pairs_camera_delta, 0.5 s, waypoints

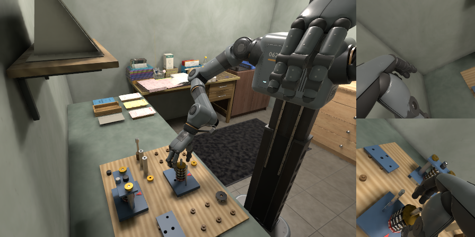R 12 187 815, -1 88 47, -78 28 -55, 58, tips 17 9 124, 27 84 125, 6 84 124, -13 40 67. L 190 -63 303, -1 88 48, 76 -31 58, 96, tips 17 13 122, 29 -106 123, 6 -107 125, -18 -107 121. Base. Camera 674, 1 -88 -48

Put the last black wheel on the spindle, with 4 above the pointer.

R: position x=+14 y=-48 z=-34 rotation rx=+0.3 ry=+0.9 rz=+0.5 thumb thumb_x=+0 thumb_y=+0 thumb_z=+0 index index_x=+0 index_y=+0 index_z=+0 middle middle_x=+0 middle_y=+0 middle_z=+0 ring ring_x=+0 ring_y=+0 ring_z=+0 | base forward=+0 left=+0 turn_left=+0.0
